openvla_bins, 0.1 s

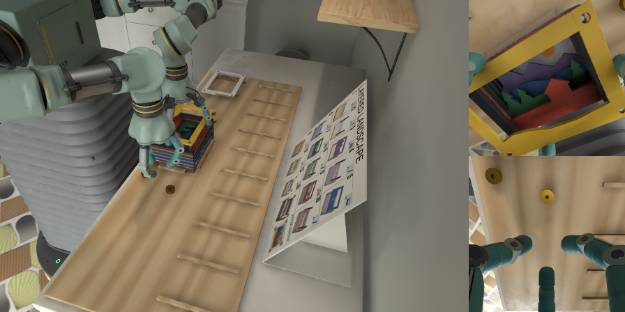R -176 20 786, -3 75 66, 69 50 -53, 36, tips 0 -26 146, 22 13 146, -22 13 146. L -149 -89 947, -3 75 66, -28 63 -73, 139, tips 0 79 147, 68 -36 147, -68 -37 147. Base. Camera 1499, 3 -75 -66

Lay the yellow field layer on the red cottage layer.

128 127 128 128 128 128 64 128 128 128 128 128 128 128 128 128 128 127 128 128 128 128 223 128 129 128 128 128 128 128 128 128 128 128 128
